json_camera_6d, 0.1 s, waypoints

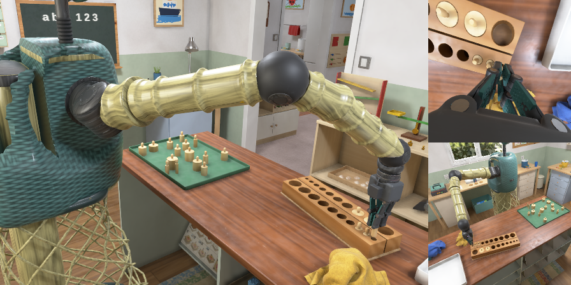R 505 244 1095, -4 93 35, 42 34 -84, 5. Base. Camera 727, 3 -93 -36
{"arm": {"position": [0.505, 0.244, 1.095], "rotation": [0.905, -0.115, 0.410, 0.424, 0.338, -0.840], "gripper": 0.005}, "base": [0.000, 0.000, 0.000]}

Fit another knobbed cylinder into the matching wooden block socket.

{"arm": {"position": [0.507, 0.248, 1.095], "rotation": [0.905, -0.115, 0.410, 0.424, 0.337, -0.841], "gripper": 0.000}, "base": [0.000, 0.000, -0.001]}
